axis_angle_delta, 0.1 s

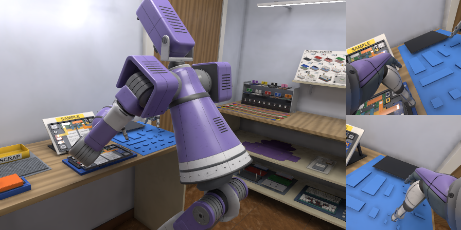R 499 -255 865, -1 32 -95, 100 1 0, 67, tips 15 -10 123, 15 100 126, 6 44 74, -10 41 66. L 449 11 868, 0 -26 -96, -100 0 0, 70, tips 15 12 123, 15 -104 124, 7 -43 74, -10 -40 66. Base. Camera -573 756 1316, 64 -72 -25, -74 -67 5

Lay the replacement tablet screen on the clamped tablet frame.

right position: 2.3 -0.9 -0.2; gripper: 4.9; thumb: 0.0 1.5 0.1; index: 0.0 -1.0 0.0; middle: 0.0 0.0 0.0; ring: 0.0 0.0 0.0
left position: 2.6 -2.1 -0.2; gripper: 5.3; thumb: 0.0 -1.5 0.1; index: 0.0 1.1 0.1; middle: 0.0 0.0 0.0; ring: 0.0 -0.1 0.0
base: 0.0 0.0 0.0
